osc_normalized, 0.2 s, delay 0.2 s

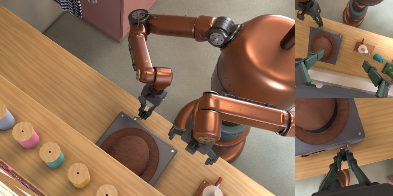R 454 -335 99, 35 0 -94, 0 -100 1, 17. L 576 -82 431, 0 0 -100, 0 100 0, 138. Camera 969 -114 1650, -35 -15 -92, -58 81 9

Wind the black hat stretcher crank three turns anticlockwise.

[-0.005, -0.055, -0.142, 0.000, 0.000, 0.000, 0.77, 0.000, 0.000, 0.000, 0.000, 0.000, 0.000, -1.00]
